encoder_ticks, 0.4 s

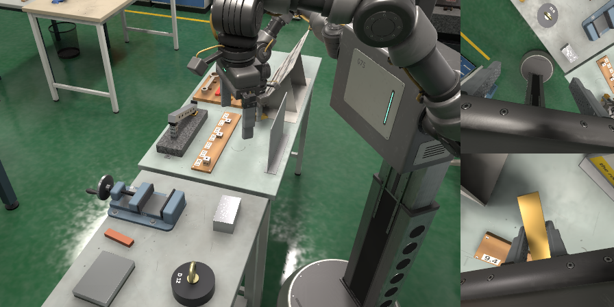R joints 65 98 -117 112 -38 -12 -93, 198 -580 908, 3 5 -100, -17 98 4, 28. L joints 142 -7 -143 56 -85 73 130, 566 126 1443, 0 0 -100, 0 -100 0, 110. Torso joints 889. Base. Camera 824 780 1914, -27 -73 -63, -94 35 1
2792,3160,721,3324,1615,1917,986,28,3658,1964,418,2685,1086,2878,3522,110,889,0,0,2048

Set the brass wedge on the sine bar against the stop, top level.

2824,3138,788,3231,1552,2020,1290,0,3658,1965,419,2685,1086,2877,3522,110,889,0,0,2048
